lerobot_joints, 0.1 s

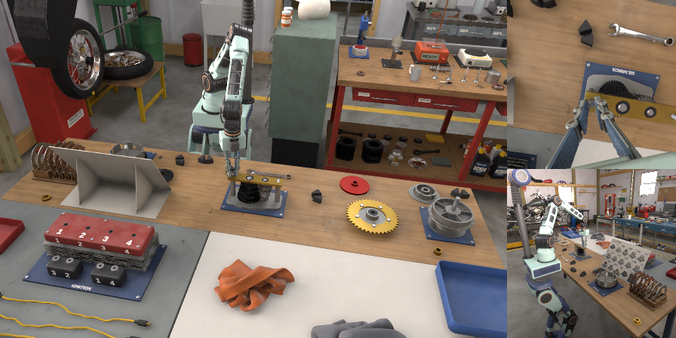R joints -45 36 -33 97 23 55 159, 506 187 149, -1 0 -100, -42 91 0, 16. Torso joints 376. Base. Camera 1819 469 1111, -81 -12 -58, -17 99 3
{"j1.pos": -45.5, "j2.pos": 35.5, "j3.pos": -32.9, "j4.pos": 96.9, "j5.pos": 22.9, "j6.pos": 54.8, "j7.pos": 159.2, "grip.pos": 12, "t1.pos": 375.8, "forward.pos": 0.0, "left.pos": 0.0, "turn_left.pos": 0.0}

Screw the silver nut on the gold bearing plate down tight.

{"j1.pos": -45.9, "j2.pos": 35.4, "j3.pos": -33.2, "j4.pos": 96.8, "j5.pos": 22.7, "j6.pos": 54.8, "j7.pos": 159.9, "grip.pos": 0, "t1.pos": 376.0, "forward.pos": 0.0, "left.pos": 0.0, "turn_left.pos": 0.0}
